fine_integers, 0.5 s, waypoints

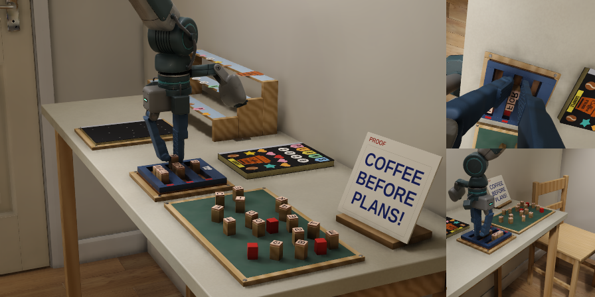R 685 189 36, 0 0 -100, 94 -33 0, 15. Camera -233 -922 502, 66 69 -30, 73 -69 0
68498,18893,3641,25604,18187,15,1483

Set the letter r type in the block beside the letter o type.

68449,18840,2753,25602,18186,26,1099
